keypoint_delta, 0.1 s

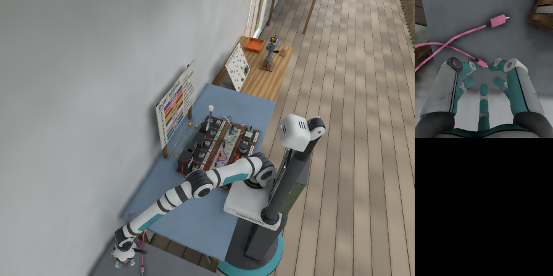R -359 1402 397, -16 98 -7, -86 -17 -49, 42, tips 0 -29 147, 27 -9 146, 17 23 146, -17 23 147, -28 -9 146. Base. Camera 2196, 3 76 65, 100 -4 0

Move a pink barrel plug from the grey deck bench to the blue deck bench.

R499507500505501502497499499t500500500i500500500m500500500r500500500l500500500 B500500500
